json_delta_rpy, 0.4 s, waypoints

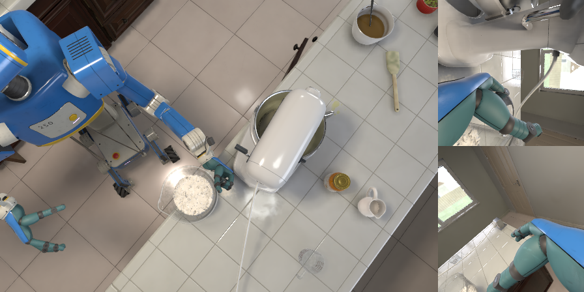R 476 -112 328, 49 77 -40, 77 -60 -21, 96, tips 15 -12 123, 21 106 124, 4 106 125. L 674 341 169, 84 -42 35, -54 -54 64, 24, tips 34 3 122, 16 -35 63, 3 -37 65. Base. Camera 664 318 1229, -13 9 -99, 57 82 0

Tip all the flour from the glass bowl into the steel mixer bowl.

{"right": {"position": {"x": -0.7, "y": -0.6, "z": 0.3}, "rotation": {"roll": 0.1, "pitch": -0.1, "yaw": 0.0}}, "left": {"position": {"x": -82.8, "y": 51.0, "z": 31.1}, "rotation": {"roll": -1.2, "pitch": 1.2, "yaw": 3.4}, "grip": 0.23, "thumb": {"thumb_x": -8.2, "thumb_y": -3.7, "thumb_z": 1.6}, "index": {"index_x": 4.4, "index_y": -5.6, "index_z": -0.8}, "middle": {"middle_x": 0.1, "middle_y": 2.2, "middle_z": -4.7}}, "base": {"forward": 0.0, "left": 0.1, "turn_left": 0.0}}
